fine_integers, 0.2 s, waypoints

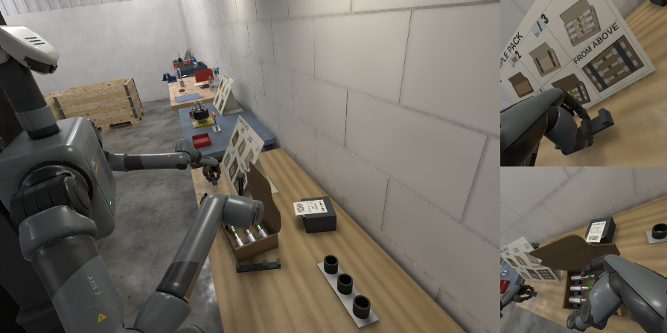R 466 -62 1029, -23 90 -37, 84 -1 -54, 49, tips 17 3 124, 28 94 125, 6 43 75, -13 41 67. L 490 411 881, -1 10 -99, -99 -11 0, 9, tips 16 -28 123, 25 -62 125, 6 -44 63, -13 -42 56. Base. Camera 273 -745 1548, 30 83 -48, 91 -40 -13
46556,-6209,102896,-16338,-11127,-4565,4885,1659,339,12390,2788,9408,12517,560,4341,7511,-1313,4056,6687,49021,41083,88076,-22894,20458,1149,870,1619,-2776,12349,2483,-6181,12508,560,-4411,6335,-1348,-4199,5637,0,0,0

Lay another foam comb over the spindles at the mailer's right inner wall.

46542,-3879,101923,-16453,-11162,-4539,2887,1658,1574,12384,2620,7582,12514,560,4340,7501,-1317,4055,6696,48564,32657,91912,-26093,21936,-1846,0,1909,-4185,11951,2386,-4908,12051,560,-4413,6327,-1335,-4203,5630,0,-5,-6
